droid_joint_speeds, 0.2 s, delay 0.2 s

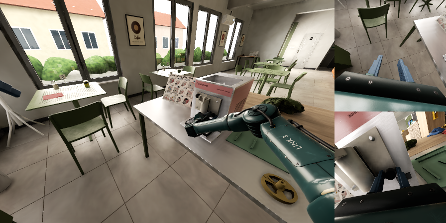R joints 89 28 -130 68 -160 95 141, 641 -419 155, 49 -87 1, -85 -48 -23, 34. L joints 148 67 -120 100 -85 76 30, 510 380 413, 64 0 -77, 0 -100 0, 43. Torso joints 375. Base. Camera 118 -18 527, 85 -18 -50, -20 -98 0

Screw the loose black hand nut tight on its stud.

[0.17, -0.19, -0.45, -0.01, 0.36, -0.10, -2.02, 0.69, 0.00, 0.00, 0.00, 0.00, 0.00, 0.00, 0.00, 0.61, 0.000, 0.000, 0.000, 0.00]
